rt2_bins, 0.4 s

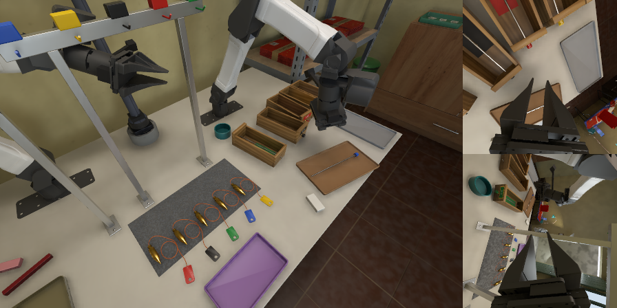R 142 77 1045, 66 68 -31, 10 33 94, 26. L 393 473 873, 1 34 -94, 59 76 28, 24. Camera 650 -97 1301, -54 41 -74, 62 78 -2

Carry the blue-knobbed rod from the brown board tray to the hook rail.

0 128 128 128 128 128 128 167 165 110 123 132 149 45 174
